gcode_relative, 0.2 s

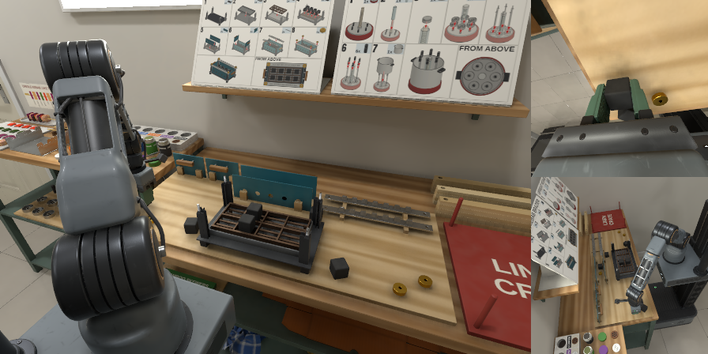R 419 332 51, 0 0 -100, -4 -100 0, 34. Base. Camera -120 -298 560, 79 32 -52, 36 -93 -3

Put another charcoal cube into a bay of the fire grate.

G91 G1 X2.1 Y-32.7 Z17.5 A0.0 B0.0 C0.0 S23.5
